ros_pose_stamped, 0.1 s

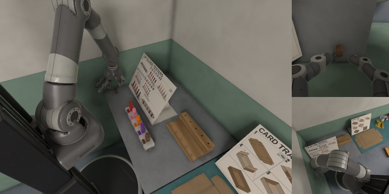R 465 296 83, -1 13 -99, -93 36 6, 33, tips 0 -29 176, 30 125 157, 0 27 178, -30 125 157. Base. Camera 47 -483 831, 47 51 -72, 71 -70 -3
pose: {position: {x: 0.4651, y: 0.2960, z: 0.0827}, orientation: {x: -0.565, y: 0.823, z: 0.055, w: 0.030}}
gripper: {position: 0.0330}
thumb: {thumb_x: 0.0000, thumb_y: -0.0294, thumb_z: 0.1761}
index: {index_x: 0.0303, index_y: 0.1246, index_z: 0.1570}
middle: {middle_x: 0.0000, middle_y: 0.0269, middle_z: 0.1776}
ring: {ring_x: -0.0303, ring_y: 0.1245, ring_z: 0.1572}
base: {forward: 0.0000, left: 0.0000, turn_left: 0.000}

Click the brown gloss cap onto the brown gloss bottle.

pose: {position: {x: 0.4697, y: 0.3089, z: 0.0720}, orientation: {x: -0.576, y: 0.815, z: 0.061, w: 0.034}}
gripper: {position: 0.0326}
thumb: {thumb_x: 0.0000, thumb_y: -0.0293, thumb_z: 0.1762}
index: {index_x: 0.0303, index_y: 0.1248, index_z: 0.1574}
middle: {middle_x: 0.0000, middle_y: 0.0270, middle_z: 0.1776}
ring: {ring_x: -0.0303, ring_y: 0.1245, ring_z: 0.1574}
